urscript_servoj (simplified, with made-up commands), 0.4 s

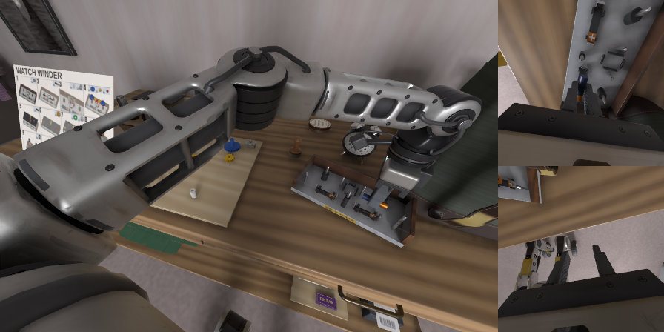R joints 129 73 -109 124 110 -99 42, 329 -291 946, 0 0 -100, 16 -99 0, 44. L joints 101 -11 -104 57 -72 82 -36, 473 -103 850, -1 0 -100, 98 -20 0, 13. Torso joints 289. Base. Head 27 41. Camera 115 38 1171, 67 34 -66, 45 -89 0
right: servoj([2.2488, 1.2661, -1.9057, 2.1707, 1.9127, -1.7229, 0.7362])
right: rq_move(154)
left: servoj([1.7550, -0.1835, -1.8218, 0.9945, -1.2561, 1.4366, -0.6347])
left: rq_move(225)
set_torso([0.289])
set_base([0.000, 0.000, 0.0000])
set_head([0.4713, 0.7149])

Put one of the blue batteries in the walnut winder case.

right: rq_move(153)
left: servoj([1.7347, -0.1836, -1.8352, 0.9944, -1.2703, 1.4136, -0.6333])
left: rq_move(255)
set_base([0.000, 0.000, -0.0001])
set_head([0.4694, 0.7147])
